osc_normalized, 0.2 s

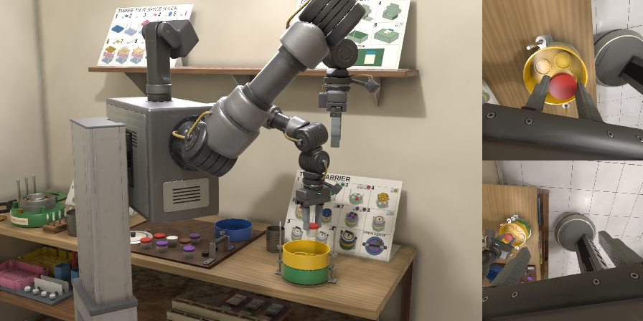R 413 -264 515, 0 0 -100, -64 -77 0, 110. L 552 10 192, 0 0 -100, -99 -14 0, 41. Camera -431 -1314 715, 47 86 -19, 88 -48 0

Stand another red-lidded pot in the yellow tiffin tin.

[0.000, 0.000, 0.000, 0.000, 0.000, 0.000, -1.00, 0.001, -0.030, -0.272, 0.003, 0.004, 0.004, 0.43]
